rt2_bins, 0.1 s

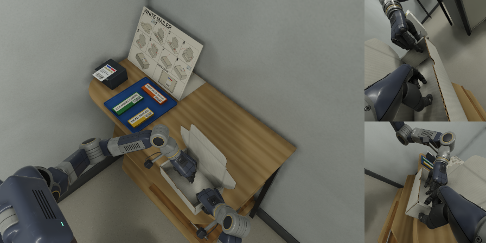R 495 -121 895, 5 24 -97, 25 94 24, 8, tips 16 33 124, 15 66 125, 7 44 66, -10 42 59, -21 40 54. L 539 14 867, 14 0 -99, -10 100 -1, 17, tips 15 -25 123, 15 -71 124, 7 -43 73, -9 -40 65, -21 -39 59. Base. Camera 138 -393 2019, 41 43 -80, 73 -68 0

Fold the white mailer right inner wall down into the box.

0 128 128 127 117 130 128 236 128 128 128 128 128 128 128 128 128 128 128 128 128 128 128 128 128 128 128 128 128 193 128 128 128 128 128 128 128 128 128 128 128 128 128 128 128 128 128 128
